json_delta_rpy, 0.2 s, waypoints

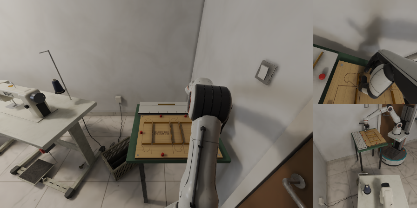R 490 -425 826, 9 9 -99, -68 -72 -13, 4, tips 25 49 154, 26 86 157, 9 62 105, -14 57 94, -30 56 84. Base. Head -23 36. Camera 22 121 1473, 75 -31 -59, -39 -92 0

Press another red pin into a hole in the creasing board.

{"arm": {"position": {"x": -2.3, "y": -2.6, "z": -1.0}, "rotation": {"roll": -0.1, "pitch": 0.0, "yaw": 0.0}, "grip": 0.04, "thumb": {"thumb_x": -0.9, "thumb_y": 0.1, "thumb_z": 0.1}, "index": {"index_x": -0.3, "index_y": -0.8, "index_z": -0.3}, "middle": {"middle_x": 0.0, "middle_y": 0.1, "middle_z": -0.3}, "ring": {"ring_x": -0.1, "ring_y": 0.4, "ring_z": 0.1}, "little": {"little_x": 0.3, "little_y": -0.1, "little_z": 0.1}}, "base": {"forward": -0.1, "left": 0.0, "turn_left": 0.0}}
